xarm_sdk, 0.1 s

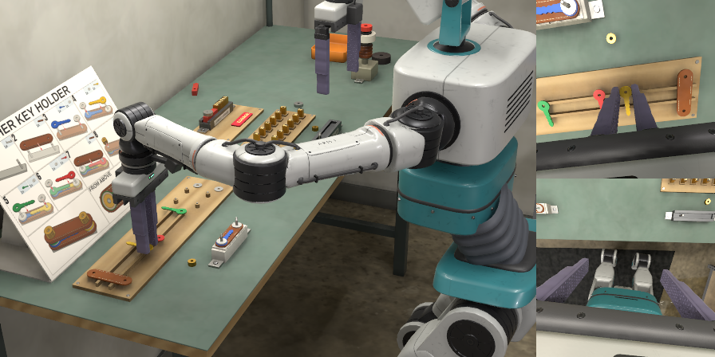R 304 27 266, 0 0 -100, 0 -100 0, 128. L 503 454 37, 0 0 -100, -14 99 0, 21. Base. Camera -460 1591 963, 45 -75 -47, -86 -50 -3
right.set_servo_cartesian([304.0, 27.3, 266.0, 180.0, 0.0, 0.0])
right.set_gripper_position(850)
left.set_servo_cartesian([503.1, 453.6, 37.0, 180.0, 0.1, -172.2])
left.set_gripper_position(140)
base.move(0.0, 0.0, 0.0)

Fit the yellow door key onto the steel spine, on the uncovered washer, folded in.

right.set_servo_cartesian([303.8, 27.2, 266.2, 180.0, 0.0, 0.0])
left.set_servo_cartesian([491.4, 440.2, 65.0, 180.0, 0.1, -163.7])
left.set_gripper_position(101)
base.move(0.1, 0.0, 0.0)
